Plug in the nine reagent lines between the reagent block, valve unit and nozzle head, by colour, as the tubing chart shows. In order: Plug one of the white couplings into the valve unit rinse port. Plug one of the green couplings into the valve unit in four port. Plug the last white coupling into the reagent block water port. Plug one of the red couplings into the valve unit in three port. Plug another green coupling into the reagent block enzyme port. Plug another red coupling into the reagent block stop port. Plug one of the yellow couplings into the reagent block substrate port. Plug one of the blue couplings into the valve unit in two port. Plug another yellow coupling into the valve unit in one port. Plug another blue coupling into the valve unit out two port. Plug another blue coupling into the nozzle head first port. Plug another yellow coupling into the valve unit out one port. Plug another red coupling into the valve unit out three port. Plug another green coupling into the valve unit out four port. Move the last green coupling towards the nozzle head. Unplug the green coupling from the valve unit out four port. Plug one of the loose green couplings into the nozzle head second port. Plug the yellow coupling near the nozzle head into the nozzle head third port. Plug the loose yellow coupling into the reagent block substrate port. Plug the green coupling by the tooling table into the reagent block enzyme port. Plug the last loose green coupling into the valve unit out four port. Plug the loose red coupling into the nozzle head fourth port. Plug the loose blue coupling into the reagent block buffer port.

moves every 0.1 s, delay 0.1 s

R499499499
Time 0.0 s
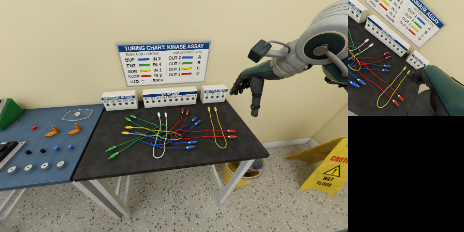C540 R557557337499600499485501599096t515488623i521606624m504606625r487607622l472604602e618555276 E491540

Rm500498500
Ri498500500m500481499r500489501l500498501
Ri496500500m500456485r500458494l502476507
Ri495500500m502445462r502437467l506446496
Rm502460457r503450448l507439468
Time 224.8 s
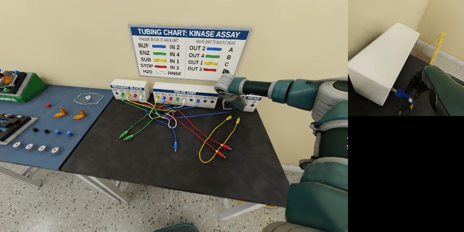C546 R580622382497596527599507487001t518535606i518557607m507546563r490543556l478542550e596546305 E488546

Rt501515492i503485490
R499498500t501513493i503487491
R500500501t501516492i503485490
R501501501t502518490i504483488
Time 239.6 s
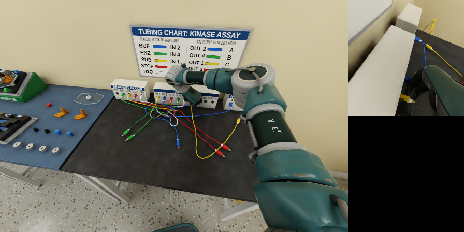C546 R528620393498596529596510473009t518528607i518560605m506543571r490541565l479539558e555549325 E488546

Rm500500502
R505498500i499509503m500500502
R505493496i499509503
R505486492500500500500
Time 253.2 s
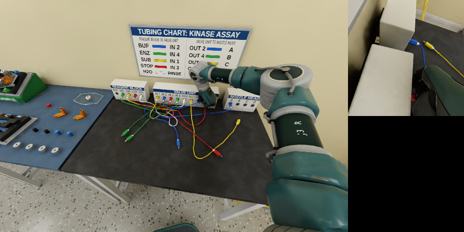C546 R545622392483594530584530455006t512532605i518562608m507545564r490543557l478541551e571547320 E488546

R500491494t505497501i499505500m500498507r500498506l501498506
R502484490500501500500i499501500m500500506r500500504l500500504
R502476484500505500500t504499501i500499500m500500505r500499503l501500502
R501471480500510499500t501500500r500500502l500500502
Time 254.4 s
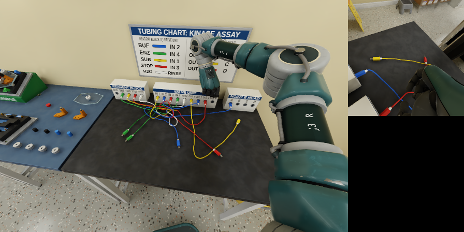C546 R547593381513595528527524407009t517530606i518565607m507543574r490540566l479539559e567536319 E488546

hold
hold
B499501500
B492504500
B481508500
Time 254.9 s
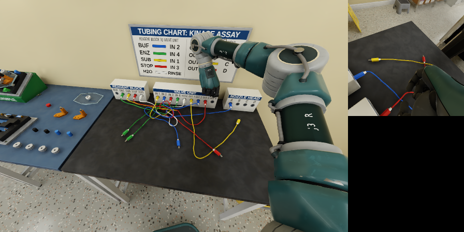C546 R547594380513595528526524407009t517530606i518565607m507543574r490540566l479540559e567536318 E488546

B473510500
B476509500
B488505500
hold
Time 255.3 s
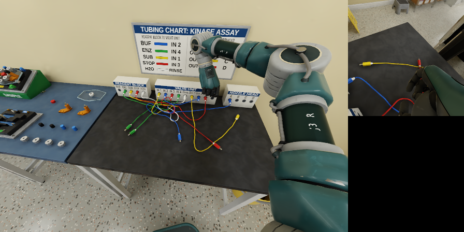C546 R547593381513595529527525407009t517530606i518565607m507543574r490540566l479540559e568536321 E488546

hold
hold
hold
hold
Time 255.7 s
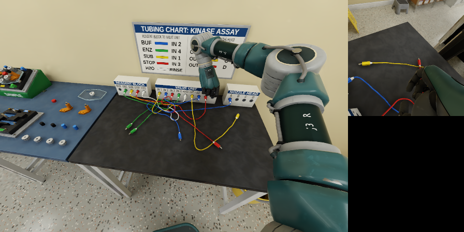C546 R547594380513595528527524407009t517530606i518565607m507543574r490540566l479540559e567536319 E488546

hold
hold
hold
B501505500
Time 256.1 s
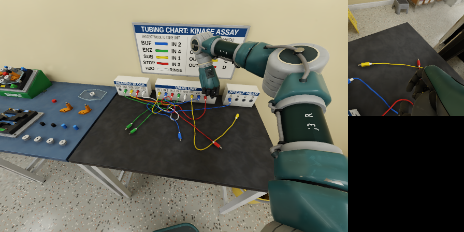C546 R547594381513595528527524407009t517530606i518565607m507543574r490540566l479540559e567536319 E488546

B505517501
B508530501
B509535502
B507528502
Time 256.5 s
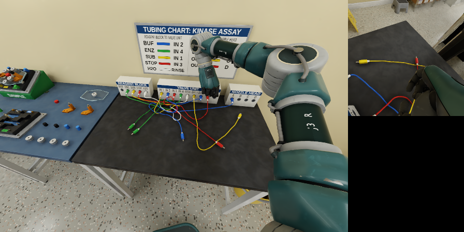C546 R545594381513595528527524407009t517530606i518565607m507543574r490540566l479540559e563536320 E488546

R502499498
hold
hold
hold
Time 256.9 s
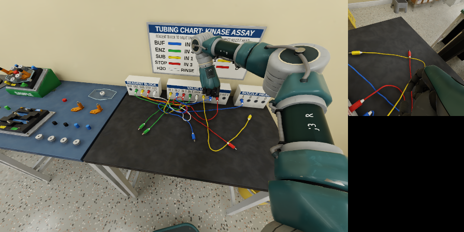C546 R547593380513595528526524407009t517530606i518565607m507543574r490540566l479540559e569536319 E488546

hold
hold
hold
hold
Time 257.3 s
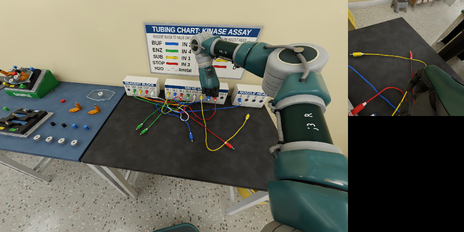C546 R546593381513595528527524407009t517530606i518565607m507543574r490540566l479540559e568536319 E488546

hold
hold
R488500497503509500500
R476500496506519501500
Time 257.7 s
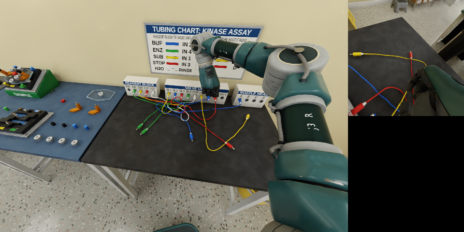C546 R546593381514595528525524406009t517530606i518565607m507543574r490540566l479540559e567536319 E488546

R464502494508528500500
R456504494510536499500
R450507493509541499500
R448508493506543498500
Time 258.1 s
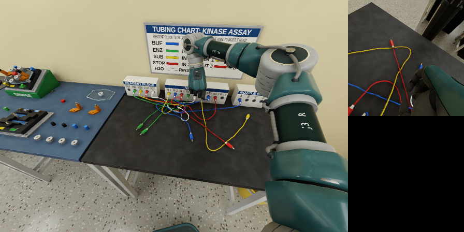C546 R531595379528591531483536408009t517530606i518565607m507543574r490540566l479540559e560537322 E488546

R448511493503544498500
R447513493502544499500
R448515493500544501500
R449517493498544503500
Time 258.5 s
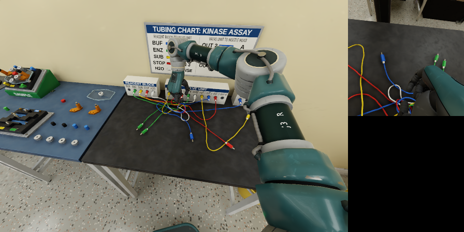C546 R509600376545589510433541438009t517530606i518565607m507543574r490540566l479540559e548541324 E488546

R450520493498544506500e486512504
R451521493498543508500
R452523492499543511500
R453525493500542513500
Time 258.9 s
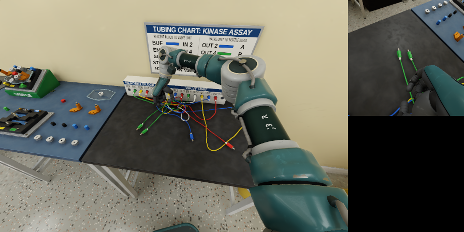C546 R488609372533592480406532490009t517530606i518565607m507543574r490540566l479540559e546546325 E488546

R457524493502538515500
R461523493504534514500
R470518494504527512500
R479513495504519509500
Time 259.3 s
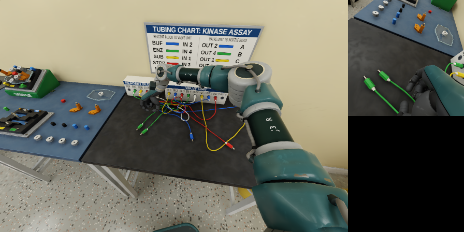C546 R469619369502596472410514541009t517530606i518565607m507543574r490540566l479540559e552548325 E488546

R489507497503510505500
hold
hold
hold
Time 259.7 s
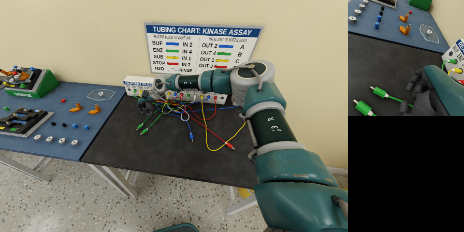C546 R465622369493597476415507552009t517530606i518565607m507543574r490540566l479540559e553547325 E488546

hold
hold
R494505487498501502500e497496500
R488512476497501503500e493492500
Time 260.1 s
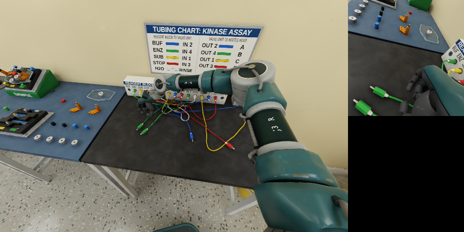C546 R464622367492596475415506553009t517530606i518565607m507543574r490540566l479540559e553546325 E488546

R488519476497501502500e492500501
R491522482497501502500e493509502
R495520490e495512502
R498515495e497509501
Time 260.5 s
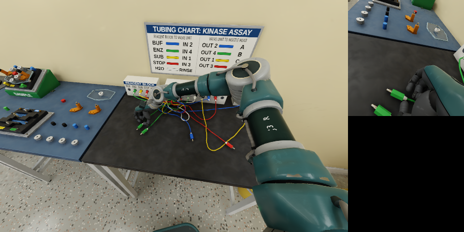C546 R460631360488595471416506554009t517530606i518565607m507543574r490540566l479540559e550547325 E488546

R498508496
R497504494
R497502494i500500501
hold
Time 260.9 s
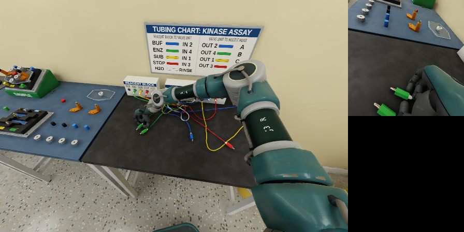C546 R459633359488595471416506554009t517530606i518564607m507543574r490540566l479540559e549547325 E488546

hold
Rt500499501
Rt500502501i500499502
Rt500505500i500496501
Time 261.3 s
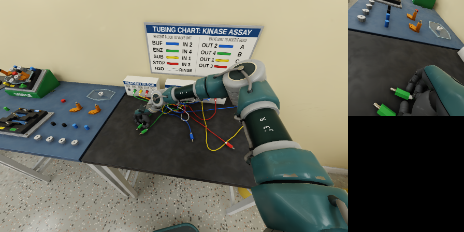C546 R459633359488595471416505554009t517529607i518563607m507543574r490540566l479540559e549547325 E488546

hold
R500503497i500495501
R500503498t500499500i500500501
Rt501506497i501493497m500501499r500500499l500500499
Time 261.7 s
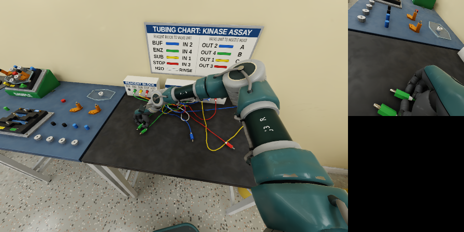C546 R459632359488595471416505554004t517533607i518560608m507543574r490540566l479540559e549547325 E488546

Rt502515492i503486492m500500497r500500497l500500497
Rt503521487i504481488m500500497l501500497
Rt503520488m500500497r500500497
Ri504483490m500500497r500500497l501501498
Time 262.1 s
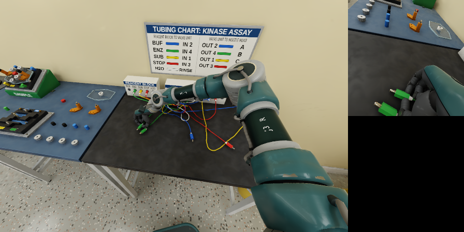C546 R459633359488595471416506554000t518535605i519558606m507543571r490540563l479540557e549548325 E488546

Rm500500497l500500498
Ri504482490m500500497r500500497l500500498
Rm500500497r500500497l500500498
hold
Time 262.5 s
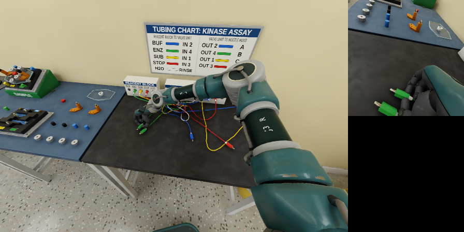C546 R459633359488595471416506554000t518535605i519558606m507543567r490540559l479540554e549548325 E488546

Rt503520488i504481489m500500497r500501498l500501498
hold
hold
R500495498m500501499r499501499l500501499
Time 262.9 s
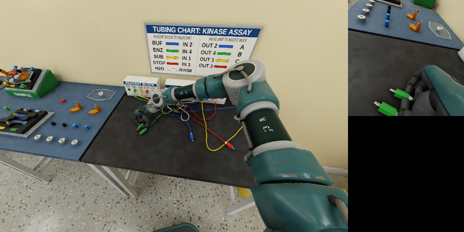C546 R459633359488595471416506554000t518535606i519558607m507543564r491541557l479541552e549548325 E488546

R501487498500498499500
R507476499500492500500t503519488i504482489m500501499r500501499l500501499
R517469499499484499500t502515492i503486492m500501498r500501499
R531470500498473498500t501511495i502490495r500501499l500500499
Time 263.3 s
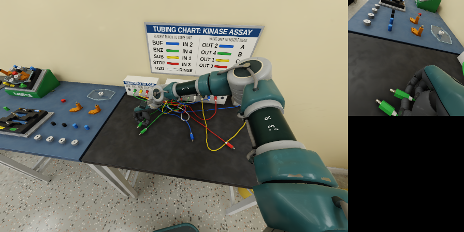C546 R463624359492595470410507543001t518535606i518558607m507545562r490542556l478542551e554546325 E488546

R540473501497463497500t501513493i502488494r500501499
R545477501497458497500t502515491i503486492m500500501r500501499
R546479500498457497500t502518489i503484490
R547481498498457496500t503519488i504482489
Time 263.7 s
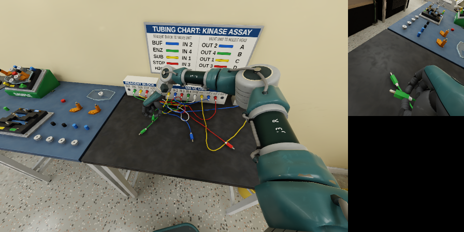C546 R482614359514594469401511488001t517535606i519557607m507545562r490543555l478542550e555550324 E488546

R547483498498456496500t503521486i504481487
R547486499499456496500
R547488499500456495500e488491501
R548490498501457495500
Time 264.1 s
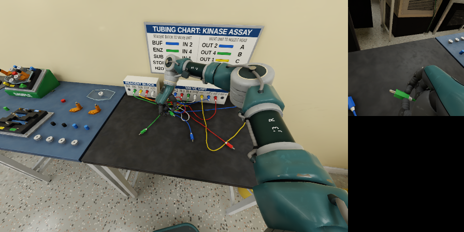C546 R503608360534593484428515432001t517535606i519557607m507545563r490543555l478542550e552547325 E488546

R548491498501457495500
R549494498502456496500
R549495498502456496500
R549497498503457496500
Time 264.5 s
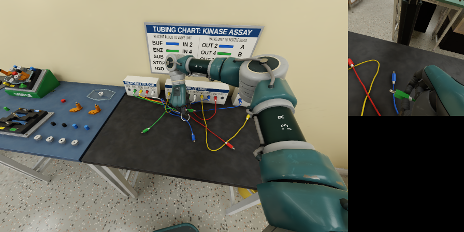C546 R524606360540591512483520403001t517535606i519557607m507545563r490543555l478542550e559542323 E488546

R549500498503458497500
R549502498503458498500e541487483
R549504498503457499500t503519488i503482489
R548506498503457499500t503520487i504482488
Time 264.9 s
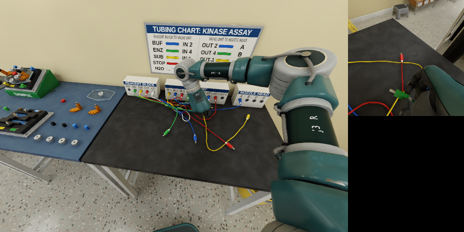C546 R545607361526589538544525414001t518535606i519557608m507545563r490543555l478542550e578536315 E488546

R548508498503459500500t503521487i504481487
R546510499503461500500i504481486
R543512500503463501500
R539514506503465501500e546521459
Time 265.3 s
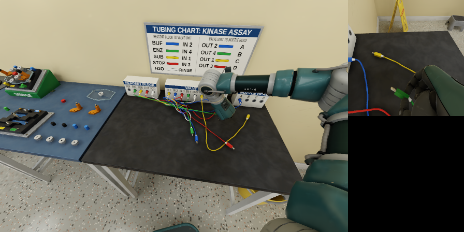C546 R563612362498587550584529453001t518535606i518557608m507545563r490543555l478542550e600539300 E488546

R534516515502469501500e534521466
R521516529501480501500
R507515540501491500500
R497513542
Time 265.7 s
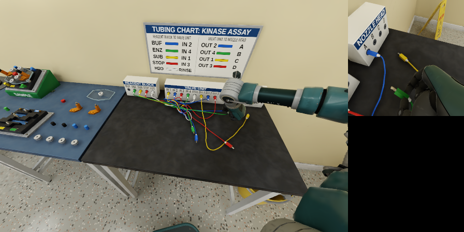C546 R571618374481586548594530482001t519535606i518557608m507545563r490543555l478542550e605544296 E488546

R495512537
R496509528
R497506520
R497502513
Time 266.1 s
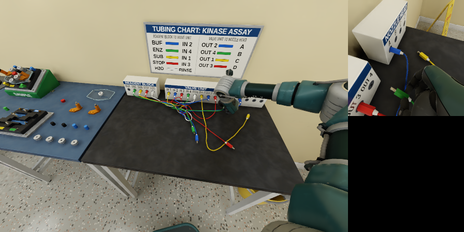C546 R570623386482586548594530482001t519535606i518557608m507545563r490543555l478542550e598546304 E488546

R498501507
R499500503t501519488i504482487
Rt501515492i503486491m500500499r499501500
Rt500510495i502490494r499501499
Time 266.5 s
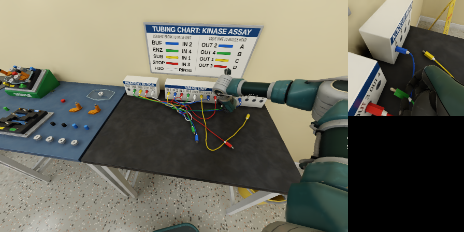C546 R570623389482586548594530482001t518535606i519557608m507545562r490543555l478542550e596546305 E488546

Rr500501500
R500499500499500500500t500510495
R501497503496498501500m500500501
R502496507493496502500
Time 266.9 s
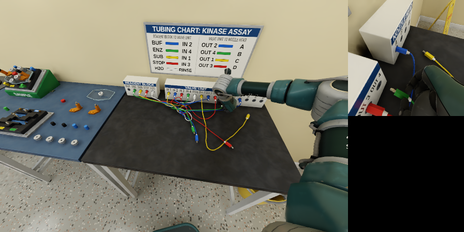C546 R570623389481587546594530482001t518535607i518557608m507545562r490544555l478542550e596546305 E488546

R502496509492494502500
R502496509491494502500t500511494
R502496507493496501500t500510495
R501497505495497501500t500511494
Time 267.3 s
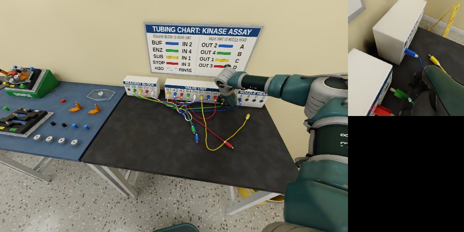C546 R571622393475591534594531485001t518535607i518557608m507545563r490544555l478542550e592546308 E488546

R501498503497498500500t501513493i503488492
Rt500510495i502490494
R500496500
R499494500
